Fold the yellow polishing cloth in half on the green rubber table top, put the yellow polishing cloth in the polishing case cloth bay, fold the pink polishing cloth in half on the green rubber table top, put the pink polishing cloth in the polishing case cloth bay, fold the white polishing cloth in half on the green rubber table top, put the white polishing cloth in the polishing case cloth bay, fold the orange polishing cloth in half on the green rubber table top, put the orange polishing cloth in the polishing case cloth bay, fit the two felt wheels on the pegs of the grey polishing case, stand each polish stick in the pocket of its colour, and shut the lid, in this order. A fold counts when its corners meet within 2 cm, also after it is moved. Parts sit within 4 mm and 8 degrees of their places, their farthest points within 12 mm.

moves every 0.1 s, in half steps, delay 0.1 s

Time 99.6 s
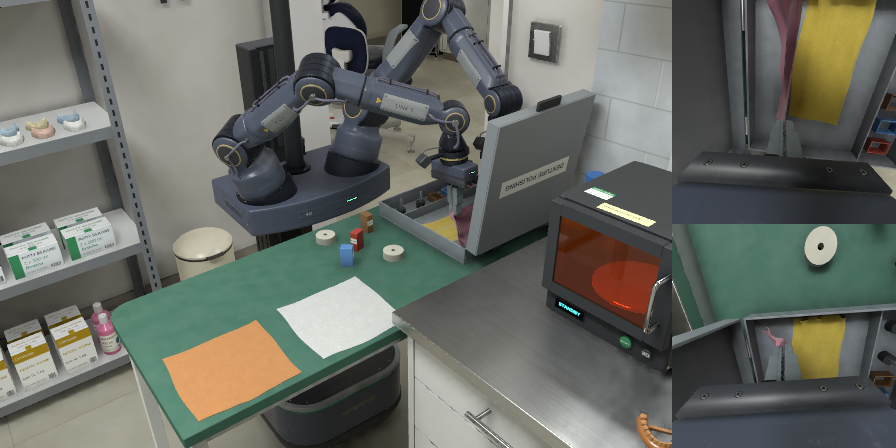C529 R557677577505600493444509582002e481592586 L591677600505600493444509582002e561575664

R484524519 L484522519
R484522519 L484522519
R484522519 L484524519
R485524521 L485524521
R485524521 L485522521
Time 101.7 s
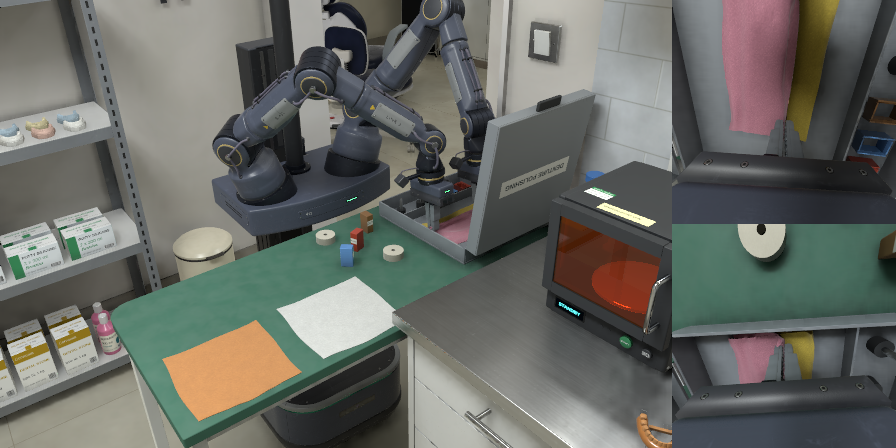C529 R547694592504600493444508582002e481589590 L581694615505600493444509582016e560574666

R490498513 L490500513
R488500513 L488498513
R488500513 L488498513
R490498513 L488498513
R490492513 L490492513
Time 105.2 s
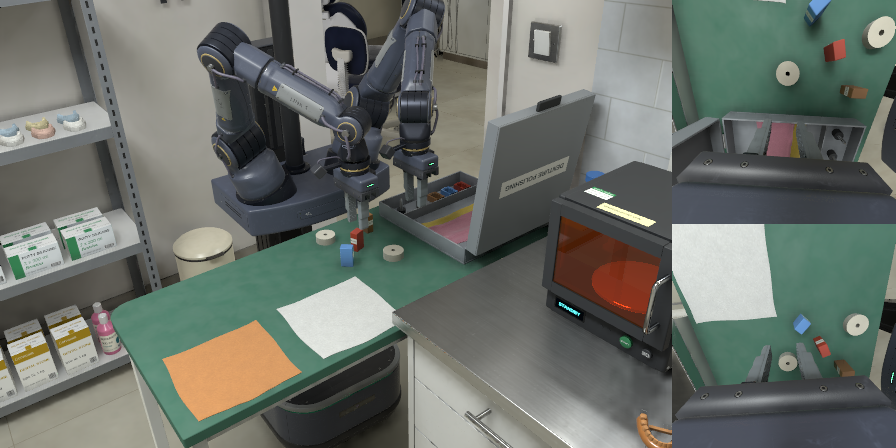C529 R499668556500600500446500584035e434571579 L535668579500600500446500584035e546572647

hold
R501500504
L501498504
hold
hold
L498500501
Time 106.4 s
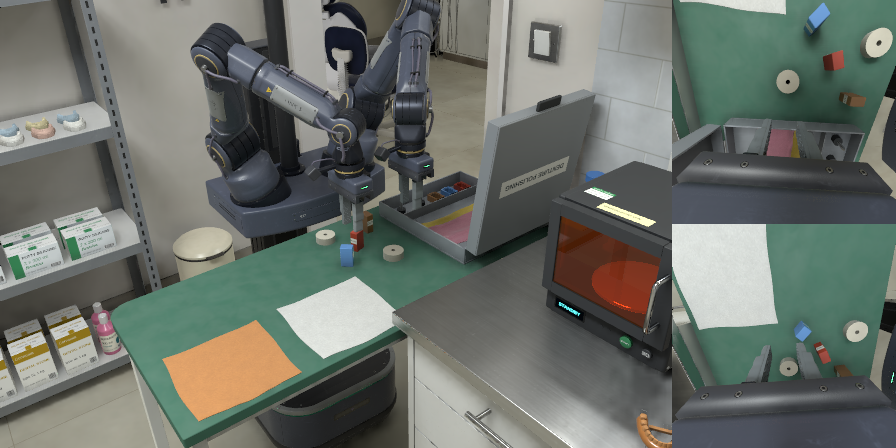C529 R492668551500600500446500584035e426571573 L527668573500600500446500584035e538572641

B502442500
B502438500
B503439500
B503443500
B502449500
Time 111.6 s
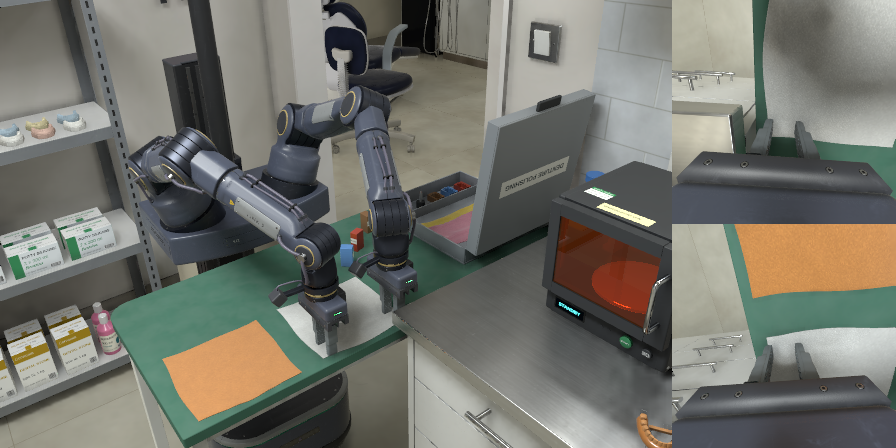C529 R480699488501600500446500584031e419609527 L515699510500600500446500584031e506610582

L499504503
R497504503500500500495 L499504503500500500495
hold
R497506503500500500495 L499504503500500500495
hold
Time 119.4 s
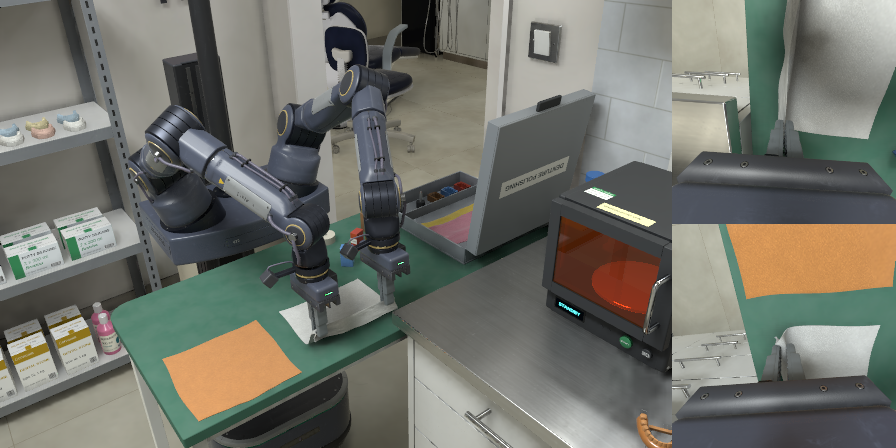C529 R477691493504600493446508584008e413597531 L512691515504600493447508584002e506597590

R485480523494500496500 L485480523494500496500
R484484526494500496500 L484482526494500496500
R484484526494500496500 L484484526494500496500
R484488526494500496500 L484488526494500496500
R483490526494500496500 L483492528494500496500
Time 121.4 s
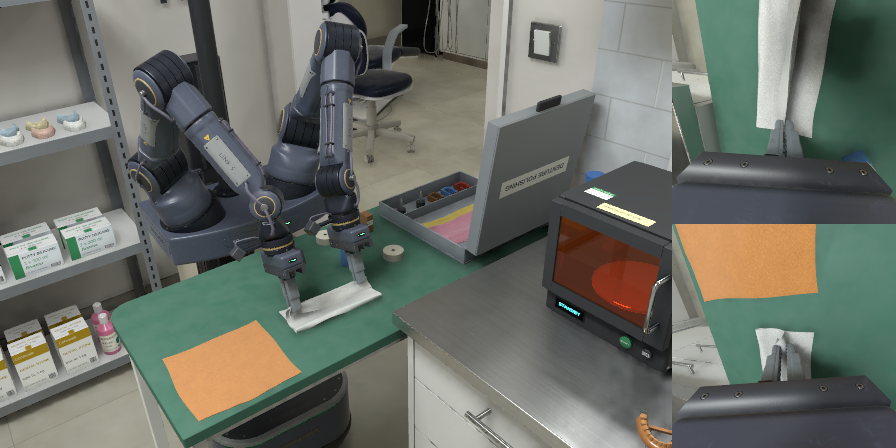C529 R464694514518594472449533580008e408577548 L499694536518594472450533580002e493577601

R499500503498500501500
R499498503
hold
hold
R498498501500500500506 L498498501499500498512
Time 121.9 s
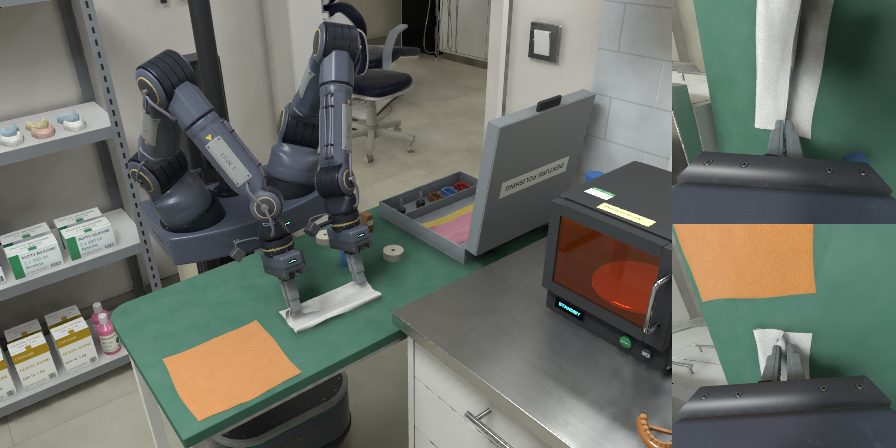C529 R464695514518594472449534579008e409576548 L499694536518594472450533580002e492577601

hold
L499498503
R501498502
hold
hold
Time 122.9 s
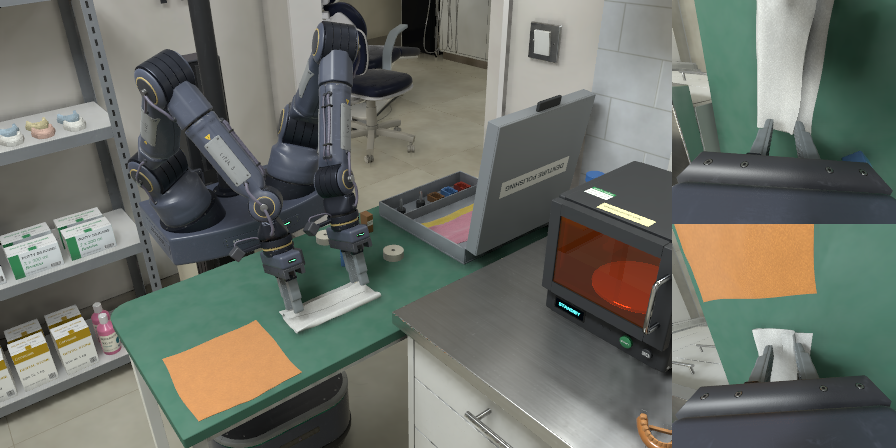C529 R464694514518594472449534579030e409576549 L499694536518594472450534580030e492577601

R498504501507500506500 L499504503507500506500
R499510503514500507503 L499510503512498508503
R498510505517500510500 L497510503517498510500
R496504506520500512504 L496506506520500512504
R497502508520500512500 L497502508518500512500
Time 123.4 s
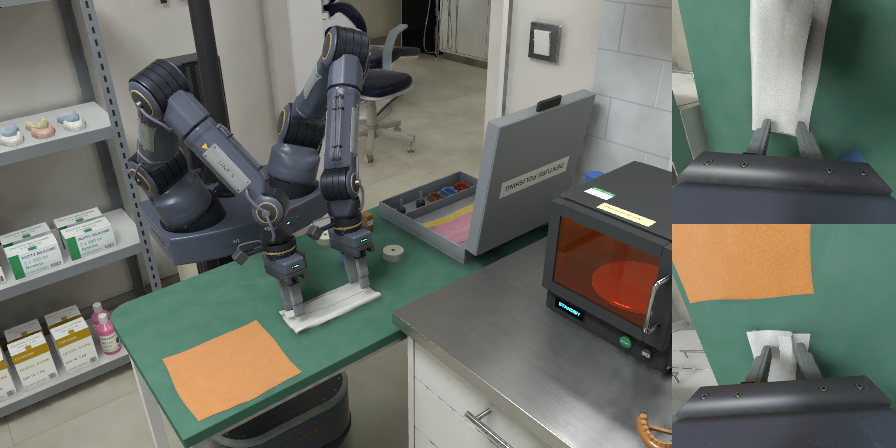C529 R463696515511598483447520583040e406581541 L498696537511598483447520582040e500581600

R495504509517500510500 L495502509517500510500
R496504506515500511500 L496502506516500509500
R496504506515500511500 L496504506514500509500
R493502509514500507500 L493504509512500508500
R491500514509500505500 L491502514509500507500
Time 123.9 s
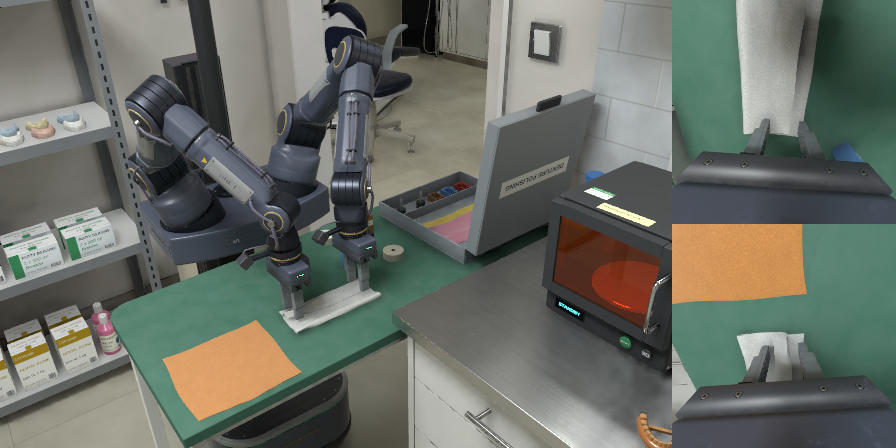C529 R462697516501600498446502584040e406586536 L497697538502600497446503584040e505586598

R487500520 L487500520
R486500525503500501496 L488500524501500502496
R484500524 L486498525
R485498523500500500492 L485498523499500498492
R485498523 L485500523
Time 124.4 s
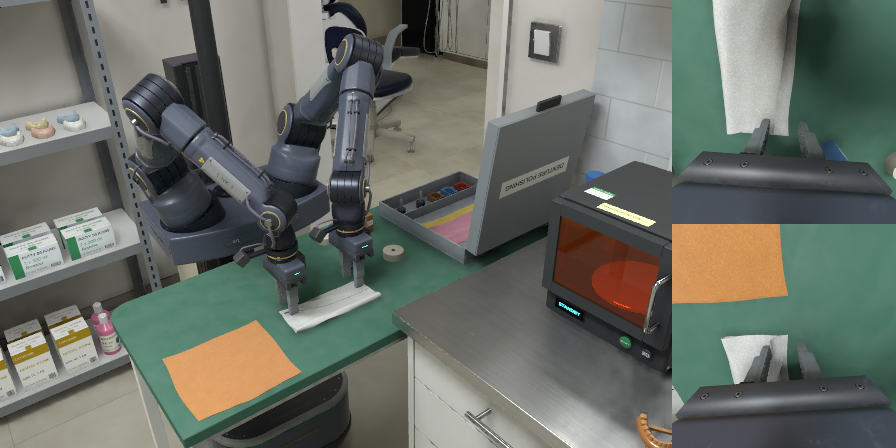C529 R459697522500600500446500584032e404584537 L494697544500600499446501584032e504584600

R485498523500500500496 L484500524500500500496
R485498523 L485496523
R487494522499500498496 L487492520500500500496
R491486516 L491486516
R496476506 L496478506
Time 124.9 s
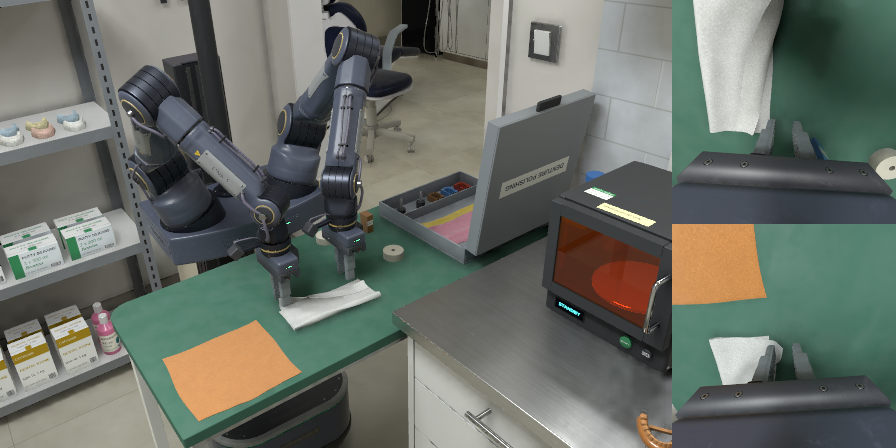C529 R456697527501600500446500584024e403581539 L491696549501600500446501584024e503582602

R502470495 L501470497
R506470489 L505470491
R504480494 L505480491
hold
hold
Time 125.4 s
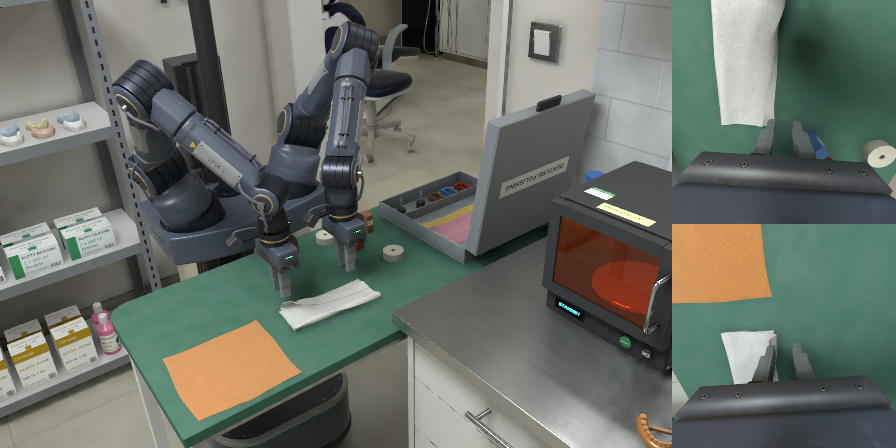C529 R456690525501600500446500584024e400579541 L491690548500600500446501584024e503579605

L499500503
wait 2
R504500494500500500482 L504498494500500500482
R509500486 L510498483
R515498479 L517500472
R519498473 L518500465
R521500472 L521498461
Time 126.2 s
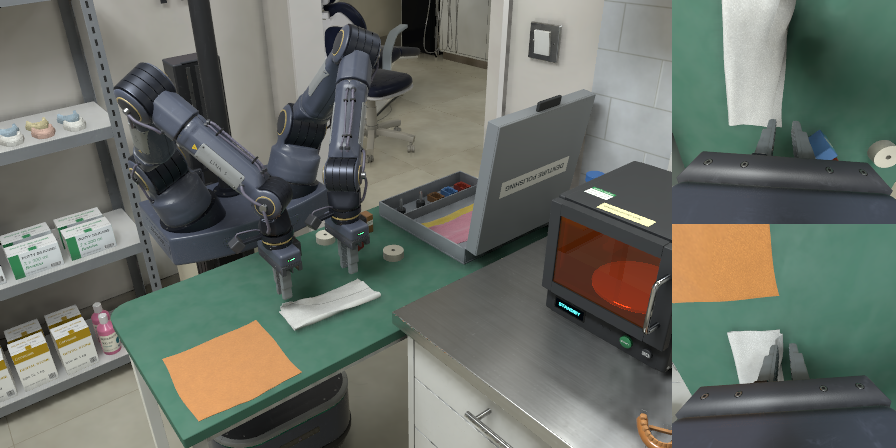C529 R459690522500600500446500584003e402581539 L494691543500600500446500584007e504582602

R521500472 L521498461500500500500
R519502473498500501500 L521500461
R517506474 L522504463
R512518482 L517516472
R507528491500500500500 L512528480
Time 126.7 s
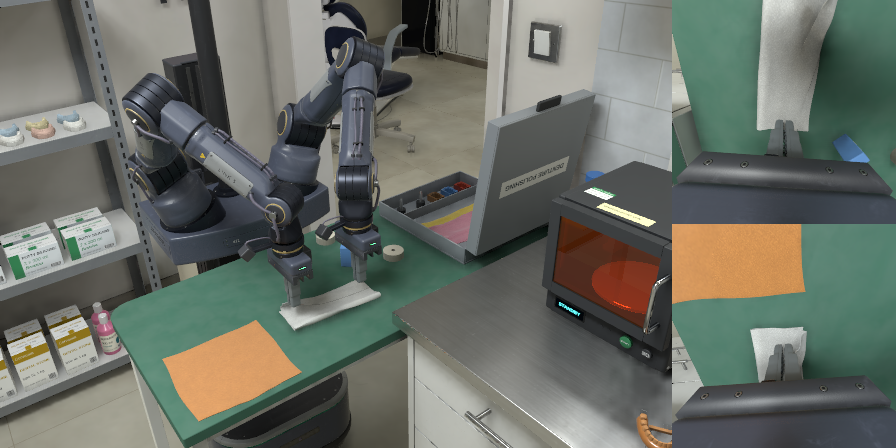C529 R464691515500600500446500584003e405585536 L499691533500600500446500584002e505587598

R501528497 L505528491
R500520500 L502522499
L498512501
hold
R498498501
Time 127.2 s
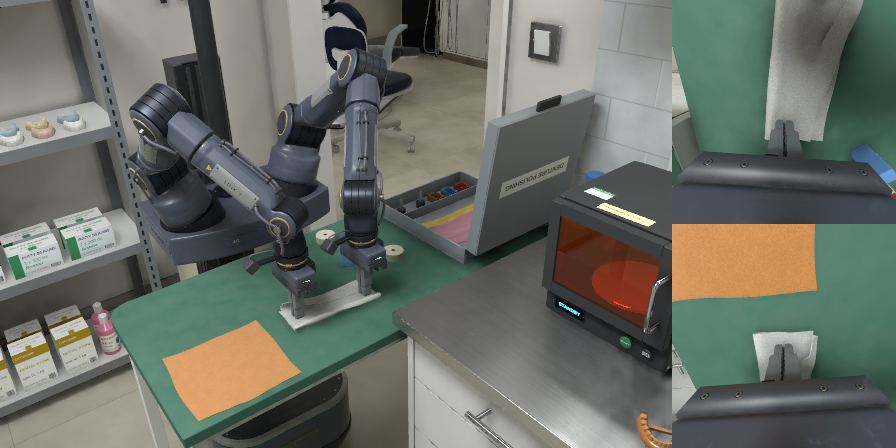C529 R465697513500600500446500584003e408589534 L501697530500600500446500584002e506592594

L499498503
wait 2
R499500503 L499500503
hold
R499502503 L498502501
R501502502 L498502501
R500502500 L498502501
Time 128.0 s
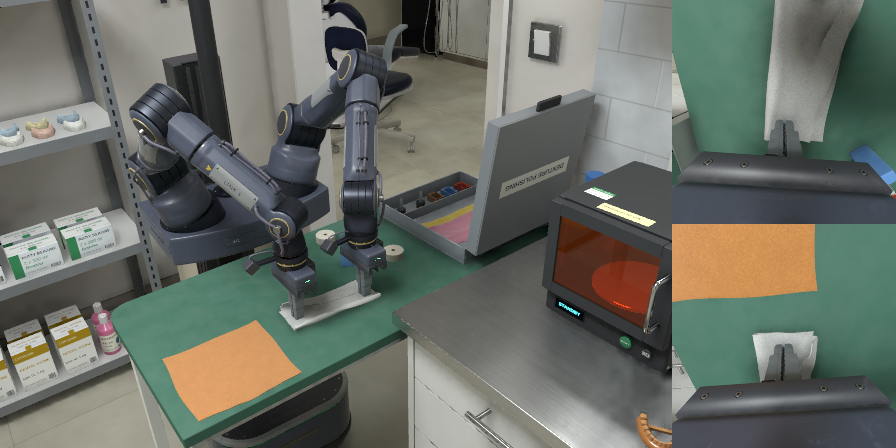C529 R465698513500600500446500584003e408589534 L501698531500600500446500584002e506592593

R498502501 L499502503
R499502503500500500507 L499504503500500500508
R497502503
R497504503 L499502503
hold
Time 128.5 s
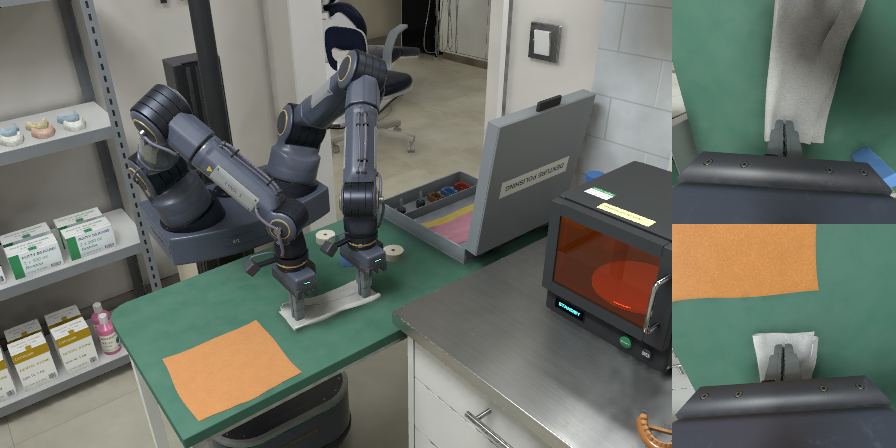C529 R465698513500600500446500584005e408589534 L501698531500600500446500584010e506592593

R499502503
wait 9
L499500503
hold
R497500503 L499502503500500500497
hold
R499502503
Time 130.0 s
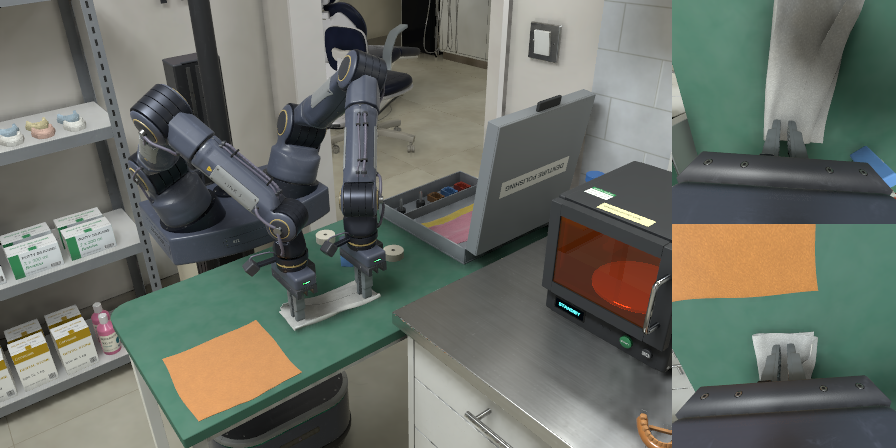C529 R465698513500600500446500584009e408589534 L501698531500600500446500584010e506592593

L499502503500500500509
hold
hold
hold
hold
R497502503500500500506 L499500503501500502507
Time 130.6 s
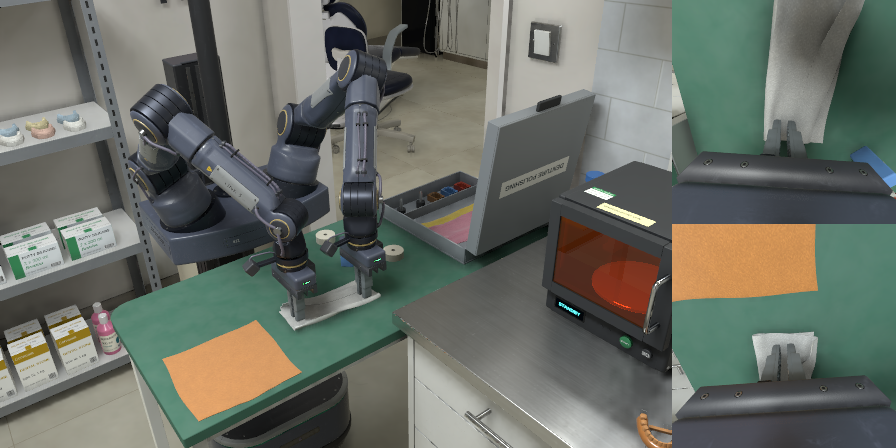C529 R465698513500600500446500584009e408589534 L501698531500600500446500584009e506592593

R496502506 L498502505
R495502509500500500512 L496502506500500500507
R495502509 L495502509
R495502509500500500509 L495502509500500500506
R493500509 L495500509500500500500
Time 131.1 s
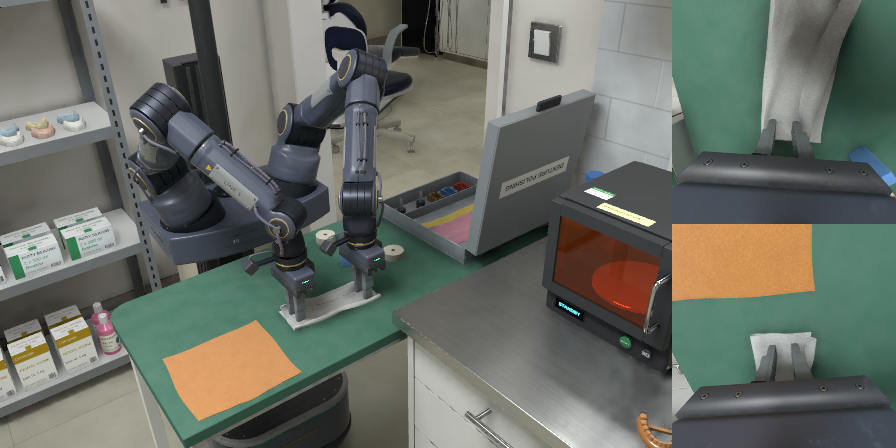C529 R464698514500600499446500584020e408589535 L500698532500600500446500584022e506592594

R494502511501500502506 L495500509500500500507
R495502509 L493502509500500500500
R495502509500500500506 L495502509500500500506
R496502510 L495500509
R496502510502500499507 L495500509500500500507
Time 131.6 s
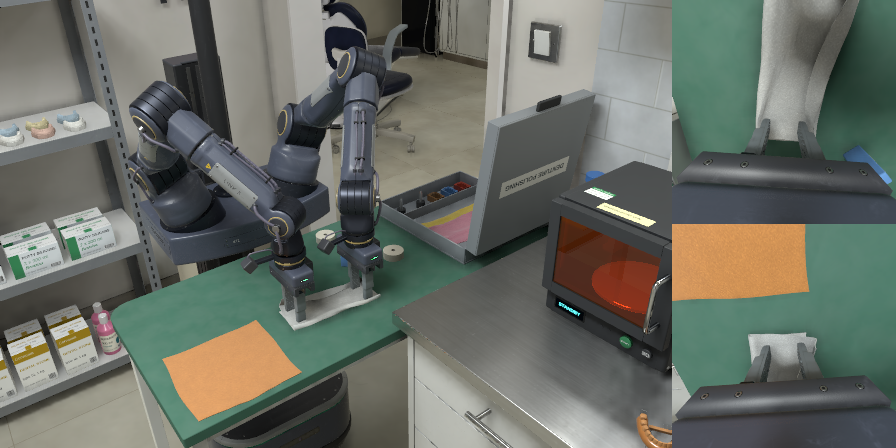C529 R463698516500600499446500584038e407588535 L499698533500600500446500584040e506591594

R493502509 L495502509
R493502509500500500506 L495502509500500500506
R493502509 L496502510
R495502509500500500506 L495502509500500500507
R495502509 L495502509
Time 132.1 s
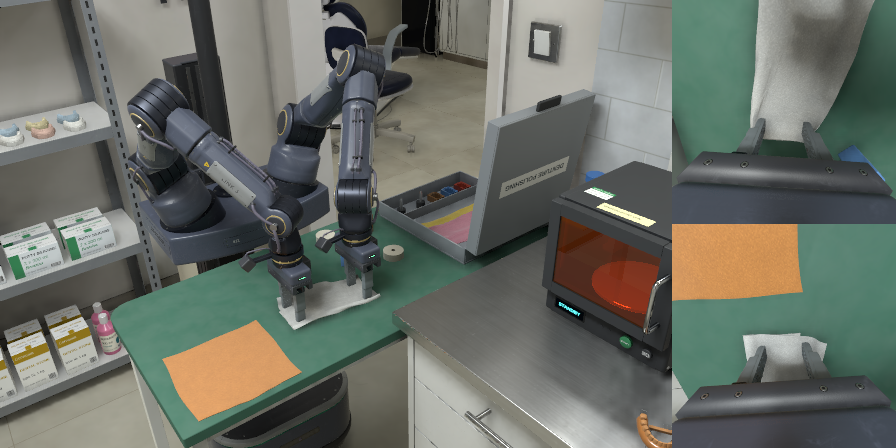C529 R462698518500600500446500584056e407587536 L498698535500600500446500584058e505590595

R497502508500500500506 L497502508500500500507
R495500509 L496500510
R495502509501500502506 L497502508500500500507
R493502509 L497502508
R495500509502500499506 L497500508500500500506
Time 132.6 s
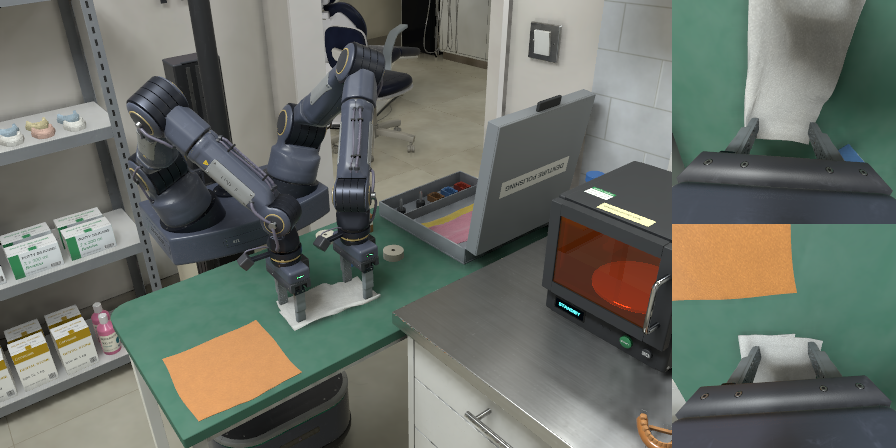C529 R461698519500600499446500584068e406586536 L497698537500600500447500584072e505589596

R495500509 L495500509
R495502509 L495502509
R495502509
L497502508
R498502505
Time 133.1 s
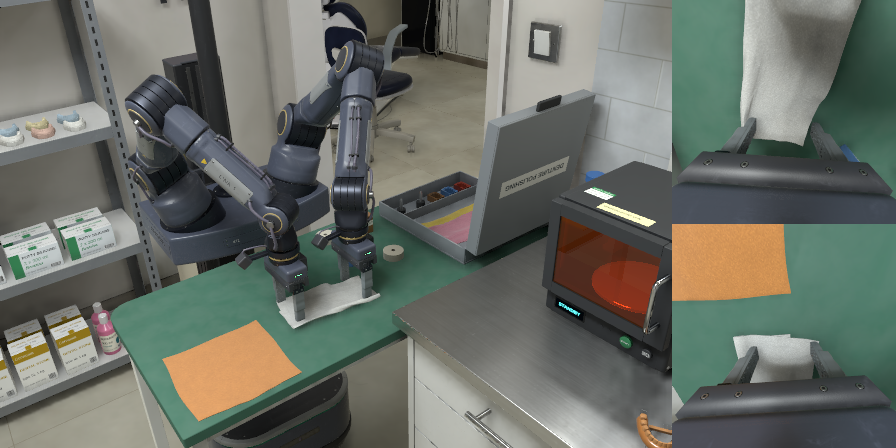C529 R460698520500600500446500584075e406585537 L496699538500600500446500584078e505588597

hold
hold
R498500505503500503500
R498498505509500505500
R497498503509500505500 L499500503
R499502503506500504500
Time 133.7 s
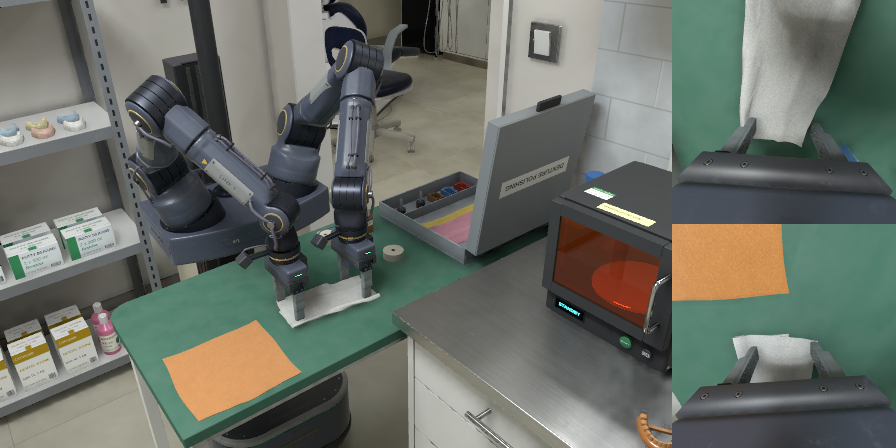C529 R460698521498600503446497584075e406586536 L496699538500600500447501584078e505588597

hold
hold
R498502501 L499502503
R501500497
R503502492
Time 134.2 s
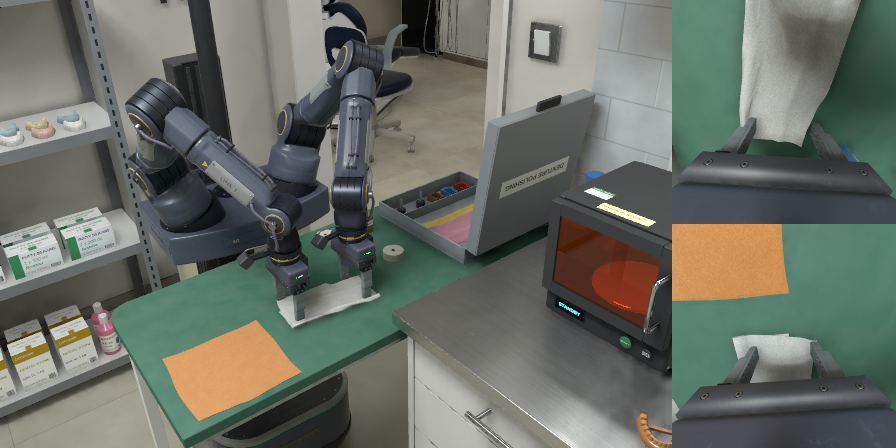C529 R460698521497600504446495584074e406587535 L496699538500600500446500584078e505588596

R504502490 L499500503
R506502489
R507502491
R504502490
R504502490 L499502503
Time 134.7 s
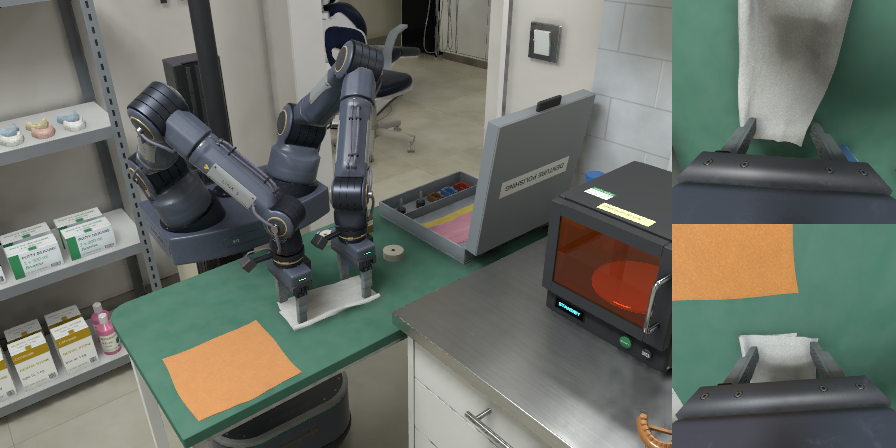C529 R462698518497600504446495584074e407588534 L496698538500600500447500585078e505588596

R504500490
R506502489 L499500503
R507502491
R505500491
R504500490
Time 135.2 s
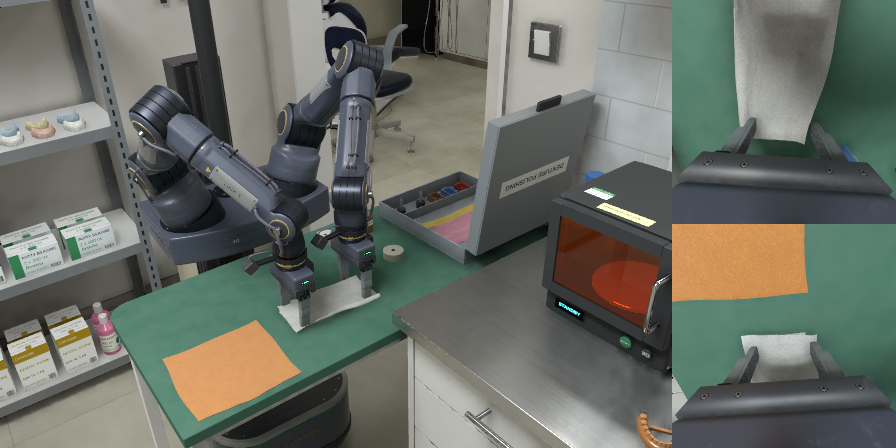C529 R463698515497600504446495584074e408590534 L496698538500600500447500585078e505588596

R504502490 L499502503
R503502492
hold
R501502497
hold
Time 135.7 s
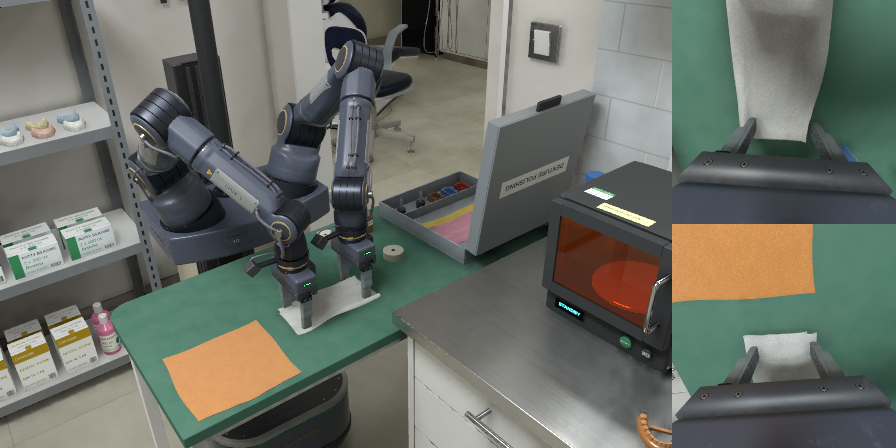C529 R464698513497600505446494584074e408591533 L496699538500600500447500585078e505588596

hold
R500496500 L499496503
R500490500497500499500 L499488503
R500482500 L499476503
R501474502 L500468500
R503474497499500498500 L505474491
R505478491497500497460 L510482483500498500460
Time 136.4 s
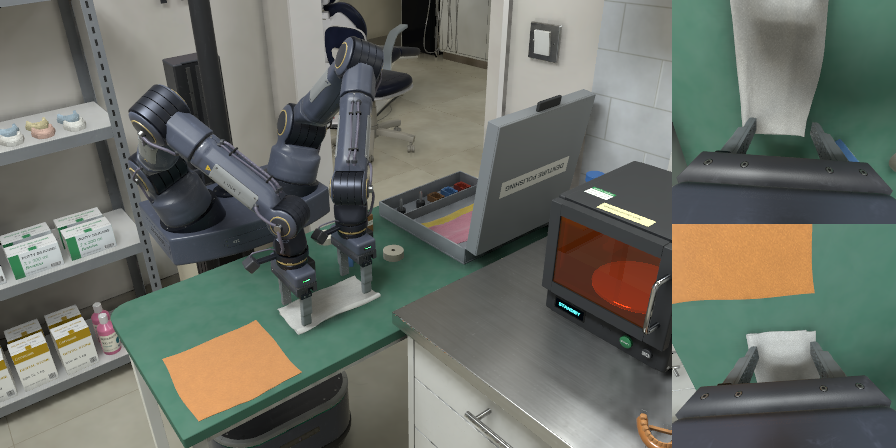C529 R464695513497600503446496584074e407589534 L496695538500600500447500585078e505586598

R507488484497500499460 L515492477500498500460
R510494481497500499460 L514496475500500500460
R511500478 L516500474
R511500478497500499460 L516498474
R513500478497502497468 L516498474500500500462
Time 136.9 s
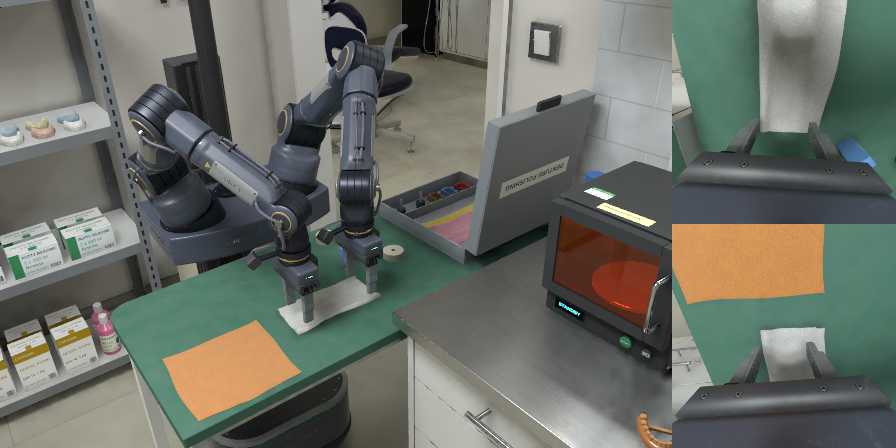C529 R467692508499600501446498584049e408590533 L500692531500600501446499584056e505590595

R511500478 L514498475
R509500484 L512500480
R506498489 L507500486
L504498494
L500498500
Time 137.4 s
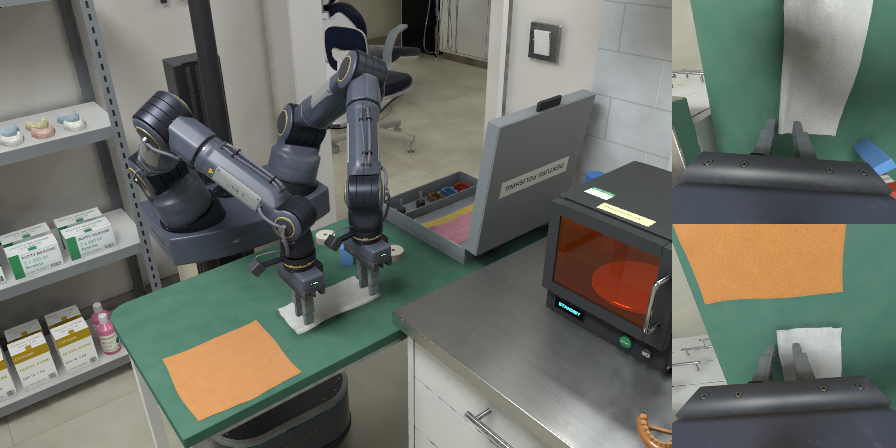C529 R470692503500600500447500585024e409592532 L503692526500600501446499584025e506593593

hold
hold
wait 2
R500510500 L499508503
R500520500499498498500 L499518503498500501500
R499526498 L500524500
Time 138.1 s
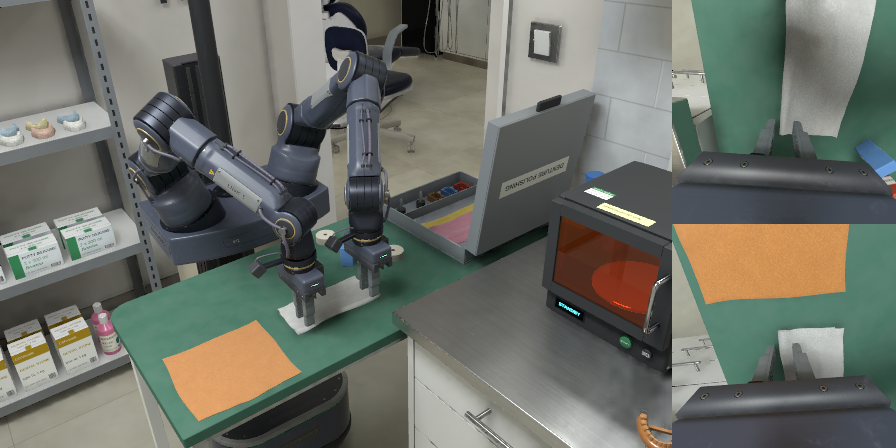C529 R470694503500600500446500584024e410593532 L503694526500600500446499584025e506594592

R497522499 L500522500
R498512501
L499504503
hold
hold
hold
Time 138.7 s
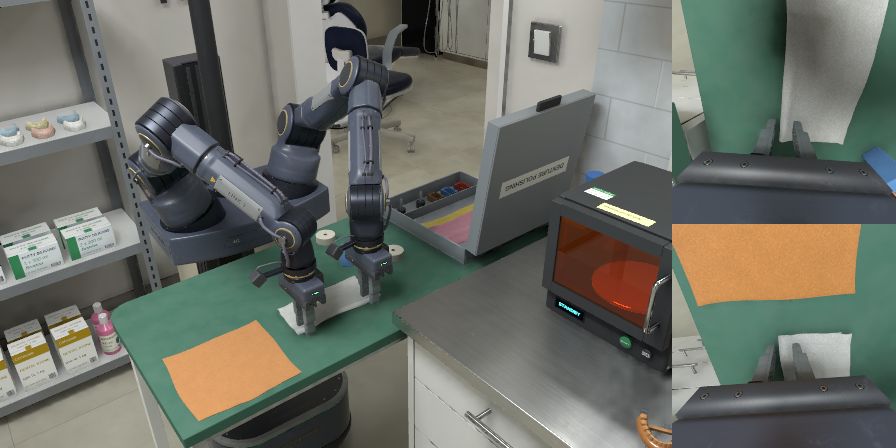C529 R470698503501600500446500584024e410595531 L503698526499600500446500584025e506595591

R501502502 L499500503
R501504502 L499502503
R498504501 L501504502
R498504501 L500504500
R499504503 L498504501
R499506503498500501496 L499504503499500498495
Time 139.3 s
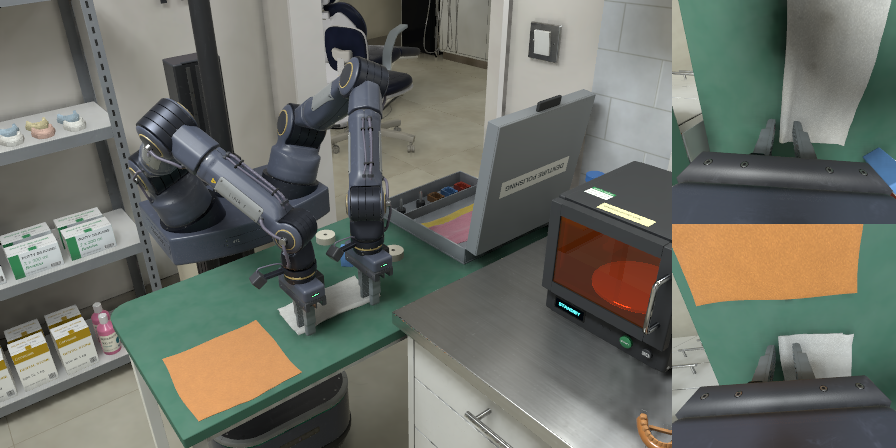C529 R470698503501600500446500584024e411595531 L503698526499600500446500584025e506596591

R499504503 L499506503
R497504503500500500492 L497504503500500500491
R497504503 L497504503
R497504503500500500493 L497504503498500501496
R497504503 L498502505
